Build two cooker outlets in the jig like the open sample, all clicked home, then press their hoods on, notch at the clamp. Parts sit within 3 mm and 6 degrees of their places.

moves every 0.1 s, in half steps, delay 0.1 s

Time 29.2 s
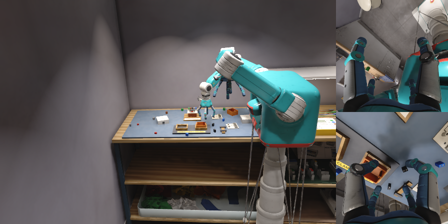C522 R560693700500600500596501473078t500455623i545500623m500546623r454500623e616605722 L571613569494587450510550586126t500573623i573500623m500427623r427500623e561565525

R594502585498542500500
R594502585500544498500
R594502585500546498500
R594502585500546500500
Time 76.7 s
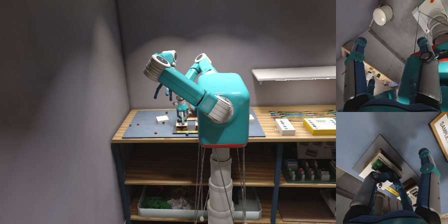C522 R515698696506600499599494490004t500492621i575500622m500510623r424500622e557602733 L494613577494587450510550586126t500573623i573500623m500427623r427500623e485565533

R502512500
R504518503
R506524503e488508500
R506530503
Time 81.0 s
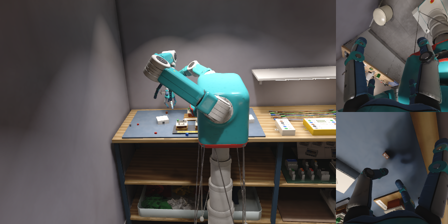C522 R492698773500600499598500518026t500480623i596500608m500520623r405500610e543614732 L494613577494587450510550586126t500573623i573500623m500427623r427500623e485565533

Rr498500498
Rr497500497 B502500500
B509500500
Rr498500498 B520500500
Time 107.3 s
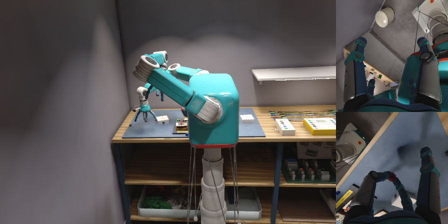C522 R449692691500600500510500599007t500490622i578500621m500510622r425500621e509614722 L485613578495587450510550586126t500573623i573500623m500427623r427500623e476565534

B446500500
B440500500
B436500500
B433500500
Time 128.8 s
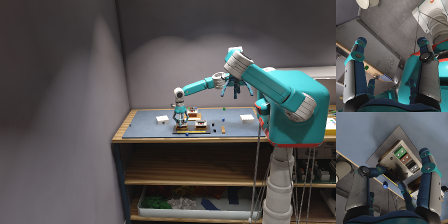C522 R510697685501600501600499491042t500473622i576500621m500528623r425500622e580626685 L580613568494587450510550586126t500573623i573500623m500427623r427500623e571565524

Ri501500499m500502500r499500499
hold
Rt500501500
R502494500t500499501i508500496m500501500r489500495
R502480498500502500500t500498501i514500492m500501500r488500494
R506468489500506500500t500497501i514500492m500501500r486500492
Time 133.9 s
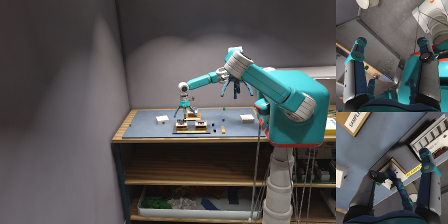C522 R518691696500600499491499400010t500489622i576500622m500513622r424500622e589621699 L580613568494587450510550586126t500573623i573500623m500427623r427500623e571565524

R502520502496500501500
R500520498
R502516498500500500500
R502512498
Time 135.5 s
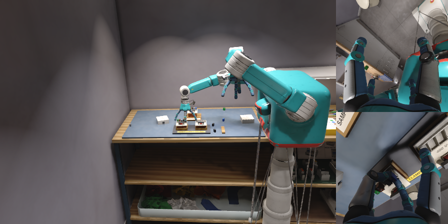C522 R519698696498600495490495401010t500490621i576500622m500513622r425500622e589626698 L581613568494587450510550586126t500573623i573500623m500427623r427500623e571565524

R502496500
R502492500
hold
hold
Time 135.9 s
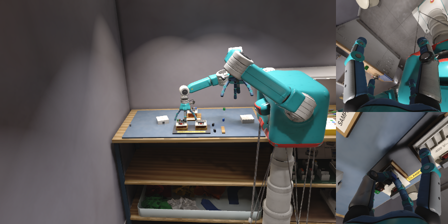C522 R519697696499600495490495401010t500490621i576500622m500513622r425500622e589625698 L580613568494587450510550586126t500573623i573500623m500427623r427500623e571565524

hold
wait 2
R500494498
hold
hold
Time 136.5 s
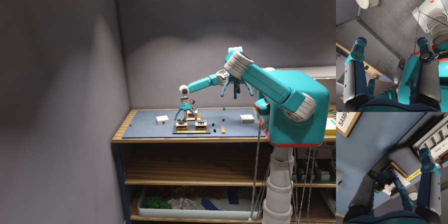C522 R519697696499600495490495401010t500490621i576500622m500513622r425500622e589625698 L580613568494587450510550586126t500573623i573500623m500427623r427500623e571565524

hold
R502498500t500519487m500470479
R502500500t500500499m500499500
R502500498t500499500m500501500
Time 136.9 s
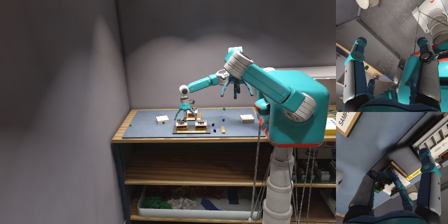C522 R519697696499600495490495401011t500489621i576500622m500514623r425500622e589625698 L580613568494587450510550586126t500573623i573500623m500427623r427500623e571565524

Rt500498500m500502500
R502498500t500498499m500502499
hold
Rm500501499
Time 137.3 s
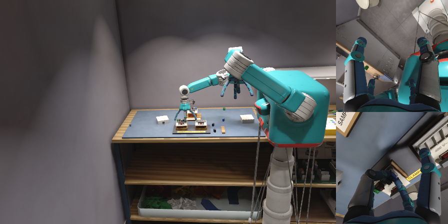C522 R519697696499600495490495401018t500486622i576500622m500516623r425500622e589625698 L580613568494587450510550586126t500573623i573500623m500427623r427500623e571565524

R502494500m500501500
R506480503i501500499r499500499
R514466511500502500500t500498501i510500494r489500494
R540468536500504500500i512500494m500501501
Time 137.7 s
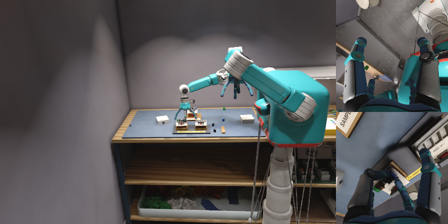C522 R519695697499600495490495401019t500485621i576500621m500517623r424500622e590624699 L580613568494587450510550586126t500573623i573500623m500427623r427500623e571565524

R568480563500506500500t500496502i519500488m500501500r481500488
R583492578500508500500t500501500i512500491m500494498r487500491e575472565
R587496579500510500500t500500501i508500493m500499500r491500493
R587498579502512500500t500504498i502500498m500493497
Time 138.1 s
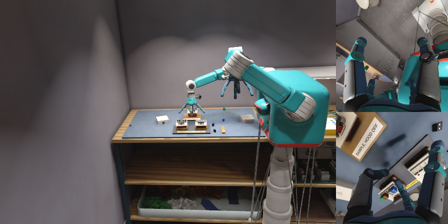C522 R534691710499600496485496401020t500483622i593500611m500516622r406500611e602618710 L581613568494587450510550586126t500573623i573500623m500427623r427500623e571565524

R585500579502512498500t500509496i497500503m500487494r502500501
R587500581500512498500t500499501i501500499m500502501r498500498
R587500581500514500500r497500497
R587498579502514500500i502500498r497500497
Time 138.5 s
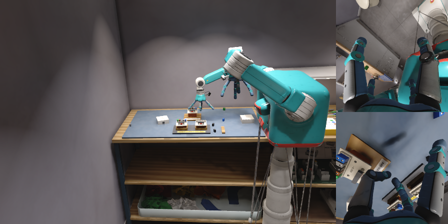C522 R553692727499600497476497403010t500487621i594500611m500510620r408500612e618614719 L580613568494587450510550586126t500573623i573500623m500427623r427500623e571565524

R585498579502514498500i503500497r497500497
R585500581500512498500r497500497
R587500581500514498500
R587500581502514498500r497500497
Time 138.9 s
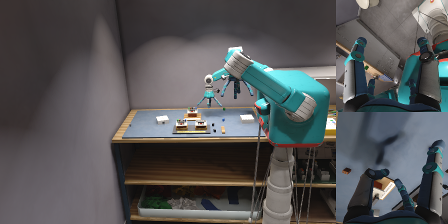C522 R571692744499600498466498406020t500483623i593500611m500517623r408500612e632609723 L580613568494587450510550586126t500573623i573500623m500427623r427500623e571565524

R585500579502512500500
R585500579500510500500
R585502579500510498500
R578508573502510498500
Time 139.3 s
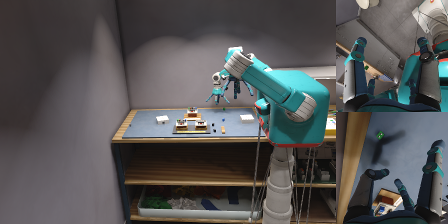C522 R590693761499600499458499409020t500483623i593500611m500517623r408500612e642606724 L581613568494587450510550586126t500573623i573500623m500427623r427500623e571565524

R568512563502508500500
R545518543
R526520523500502500500
R512512510
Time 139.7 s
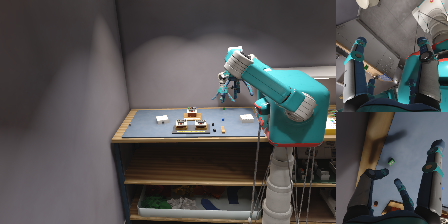C522 R603696773499600499454499411020t500483623i593500611m500517623r408500612e644608725 L581613568494587450510550586126t500573623i573500623m500427623r427500623e571565524

R504502503
hold
hold
hold
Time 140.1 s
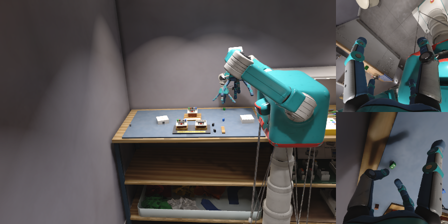C522 R603698774500600499453499412020t500483623i593500611m500517623r408500612e644610725 L580613568494587450510550586126t500573623i573500623m500427623r427500623e571565524

hold
hold
R500500500
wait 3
R506512499
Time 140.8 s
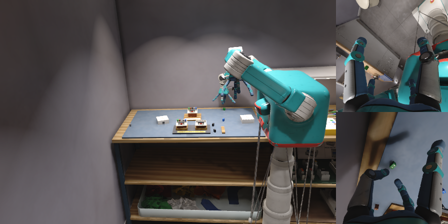C522 R603698774500600499453499412020t500483623i593500611m500517623r408500612e644610725 L580613568494587450510550586126t500573623i573500623m500427623r427500623e571565524

R511530498500498498500
R509542498
R504542501
R500534500
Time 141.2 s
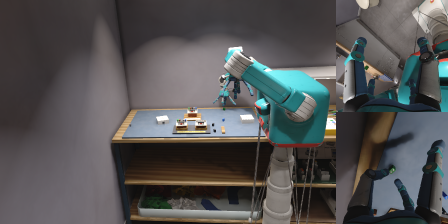C522 R605704774501600500454500411020t500483623i593500611m500517623r408500612e643613725 L581613568494587450510550586126t500573623i573500623m500427623r427500623e571565524

R502524498t500505500i503500497m500496500r496500496
R502512498
R500504500t500506500m500495500
Rt500506500m500495500
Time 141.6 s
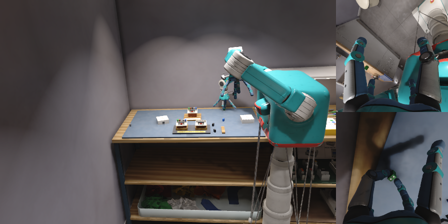C522 R605710773501600500454500411015t500486623i593500611m500515623r408500612e641618725 L580613568494587450510550586126t500573623i573500623m500427623r427500623e571565524

Rt500505500m500495500
Rt500501500m500498500
Rt500515490i502500498m500478485r497500497
R502494500t500528476i499500500m500462464r499500499
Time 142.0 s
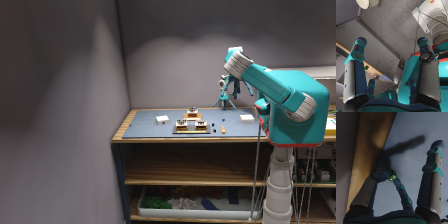C522 R604710774501600500454500411009t500490624i593500612m500512624r408500612e641618725 L580613568494587450510550586126t500573623i573500623m500427623r427500623e571565524

R500476500502496500500t500535464i497500502m500457445r502500502
R499452496502492502500t500533466i496500503m500458447r504500503
R487424481500478502500t500533468i497500502m500457447r504500503
R472408462498464500500t500532469r504500503
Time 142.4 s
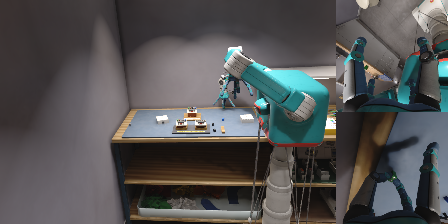C522 R604705773500600500457500410004t500493621i587500616m500510622r411500614e643614725 L580613568494587450510550586126t500573623i573500623m500427623r427500623e571565524

R451426436500452500500i499500500r504500502
R434454415500442500500
R426478405500436500500
R424492405500432500500r505500503
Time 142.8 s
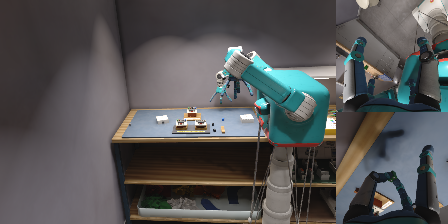C522 R594690761500600500490500401004t500493621i582500620m500511622r416500618e646603724 L581613568494587450510550586126t500573623i573500623m500427623r427500623e571565524

R423500400498428500500
R425500401498426500500m500457446r506500503e458516498
R424500403500426502500e452514495
R424498403500426502500
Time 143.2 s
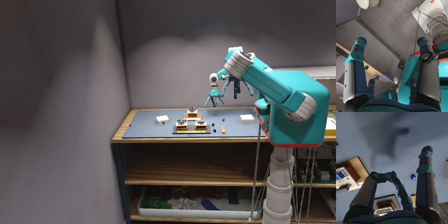C522 R577690740500600500542500409004t500493621i581500620m500511622r420500620e640605724 L581613568494587450510550586126t500573623i573500623m500427623r427500623e571565524

R425498401498426500500r503500501
R425498401498430500500
R425500401500434500500
R426500403500440502500
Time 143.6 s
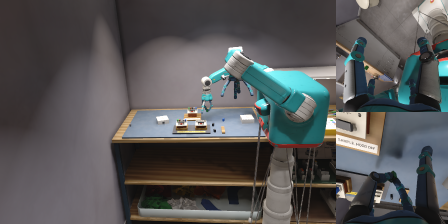C522 R560690719500600500583500445004t500493621i581500620m500511622r424500622e627611722 L581613568494587450510550586126t500573623i573500623m500427623r427500623e571565523

R431498410500450502500
R438498419500462500500
R454498439500474500500
R471498460500484502500
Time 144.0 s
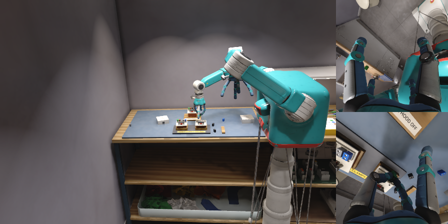C522 R544691699500600500598500480004t500493621i581500620m500511622r425500622e611616716 L580613568494587450510550586126t500573623i573500623m500427623r427500623e571565523

R487498481
R497498493t500531470
R502496500500500500500
R502496500
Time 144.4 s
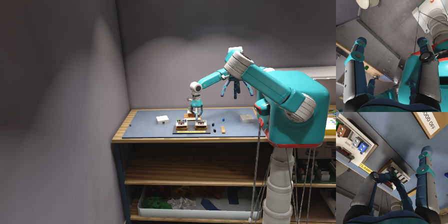C522 R540691694500600500599500488004t500493621i581500620m500510622r425500622e607618713 L580613568494587450510550586126t500573623i573500623m500427623r427500623e571565523

R500498500500500498500
R498502500499500492500m500457445
R496508497501500486500
R496516497500500490500
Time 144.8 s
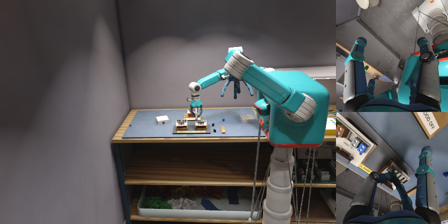C522 R539691694504600500599496488004t500493621i581500620m500510622r425500622e605618712 L581613568494587450510550586126t500573623i573500623m500427623r427500623e571565523

R498520498
R502518500
R504516501
R502514500
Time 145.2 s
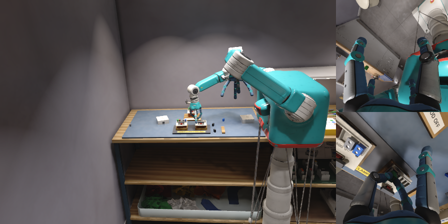C522 R539696694507600500599493488004t500493621i581500620m500510622r425500622e602621710 L580613568494587450510550586126t500573623i573500623m500427623r427500623e571565523

R500510498
R500504498
hold
R502504500
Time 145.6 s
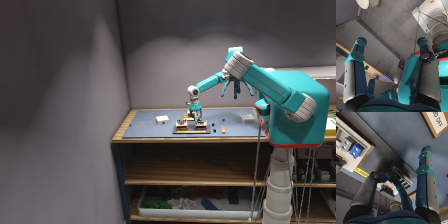C522 R539697694507600500599493488004t500493621i581500620m500510622r425500622e602622710 L581613568494587450510550586126t500573623i573500623m500427623r427500623e571565523

hold
Rt500531472
R504510501
R504516501
R506524501
R506528501
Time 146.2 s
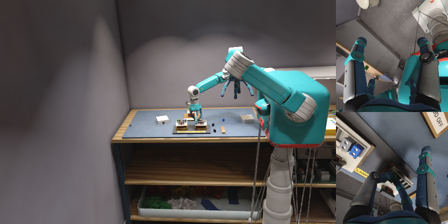C522 R539698694506600500599494488004t500493621i581500620m500510622r425500622e602623710 L581613568494587450510550586126t500573623i573500623m500427623r427500623e571565523

R506528501t500532468m500457448
R506524501
R504512501
R502502500
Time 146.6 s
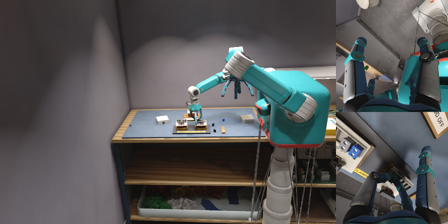C522 R539698694506600500599494488004t500494621i581500620m500511622r425500622e602623710 L581613568494587450510550586126t500573623i573500623m500427623r427500623e571565523

R502496500
R502492500
hold
hold
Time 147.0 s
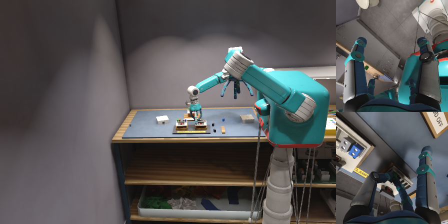C522 R539698694507600500599493488004t500493621i581500620m500511622r425500622e602622710 L580613568494587450510550586126t500573623i573500623m500427623r427500623e571565523

hold
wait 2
R502494500
hold
hold
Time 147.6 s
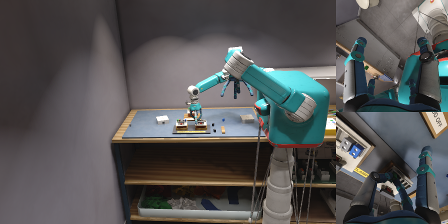C522 R539697694507600500599493488004t500493621i581500620m500511622r425500622e602622710 L580613568494587450510550586126t500573623i573500623m500427623r427500623e571565523

hold
R502500498t500519486i502500499m500471478
R502502498t500499500i501500500m500499500
Rt500499500m500501500
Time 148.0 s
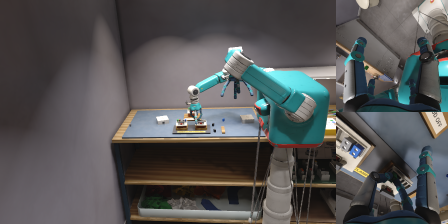C522 R539697694507600500599493488005t500493621i581500620m500511623r425500622e602622710 L580613568494587450510550586126t500573623i573500623m500427623r427500623e571565523

Rt500498500m500502500
R502498500t500498499m500502499
Rr499500499
Rt500498500i502500499m500501500r496500498
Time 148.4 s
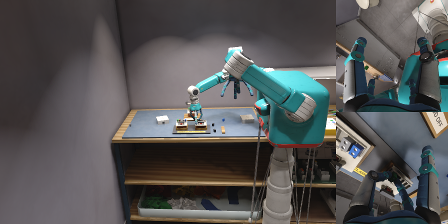C522 R539698694507600500599493488011t500490621i581500620m500514623r425500622e602622710 L580613568494587450510550586126t500573623i573500623m500427623r427500623e571565523

R502494500
R502478498500494500500t500498501i507500495r491500496
R507462495500484500500t500493501i509500493m500505500r490500494
R523458486500458502500t500492501i507500495m500505500r489500493
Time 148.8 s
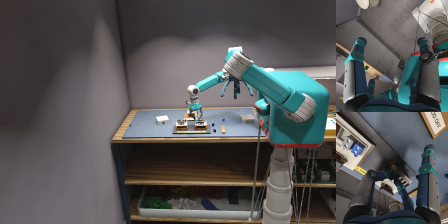C522 R539695693507600500599493491014t500488622i585500618m500515623r419500619e603622710 L580613568494587450510550586126t500573623i573500623m500427623r427500623e571565523

R539466475500434502500r489500492
R546478472500422502500t500497501i509500492r490500493e525476517
R544490472498420502500i507500494e527480517
R542500473498420502500i506500495
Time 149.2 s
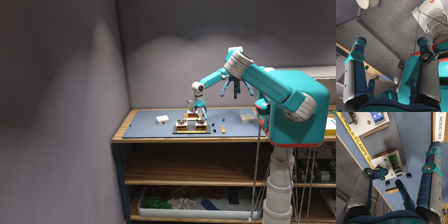C522 R547689688505600503592495539026t500480623i591500613m500519623r406500610e607616714 L581613568494587450510550586126t500573623i573500623m500427623r427500623e571565524

R542504473498420502500r499500499
R539502475496420501500
R539504475496420501500
R539506475496420501500
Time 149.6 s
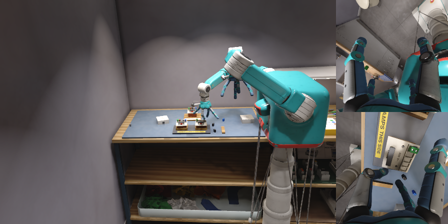C522 R555690682502600503553497584026t500480623i596500609m500520623r405500610e612615716 L580613568494587450510550586126t500573623i573500623m500427623r427500623e571565523

R541508475496420501500r498500498
R544514473496420499500
R546518472496424499500e509500506
R537522476498440500500e506502503
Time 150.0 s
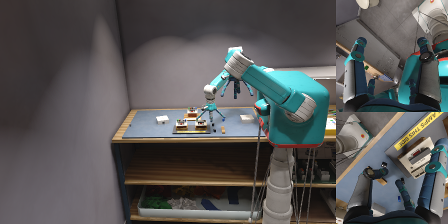C522 R564693677501600501496499600026t500480623i596500609m500520623r405500610e616615718 L580613568494587450510550586126t500573623i573500623m500427623r427500623e571565523

R523522484498458500500
R512514492498478500500
hold
R502498500
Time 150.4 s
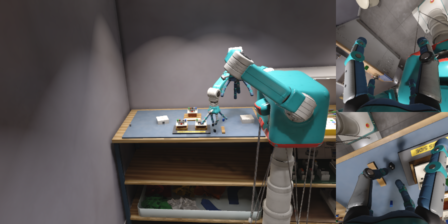C522 R568697674500600500470500595026t500480623i596500609m500520623r405500610e617616719 L580613568494587450510550586126t500573623i573500623m500427623r427500623e571565524

hold
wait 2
R502514500
R502532498
R502544498
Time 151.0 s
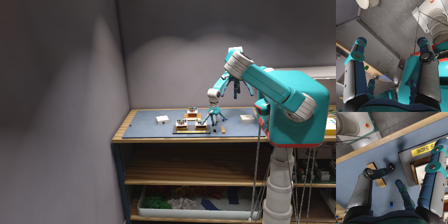C522 R568700674500600500470500595026t500480623i596500609m500520623r405500610e617616719 L580613568494587450510550586126t500573623i573500623m500427623r427500623e571565524

R502546500
R502536500
R502524500t500504500m500496500r498500498
R502512498t500505500
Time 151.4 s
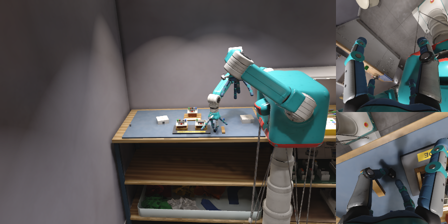C522 R568709674501600500470500596026t500480623i596500609m500520623r405500610e615622718 L580613568494587450510550586126t500573623i573500623m500427623r427500623e571565524

R502504498t500505500m500496500
Rt500505500m500495500r498500498
Rt500505500m500495500
Rm500495500
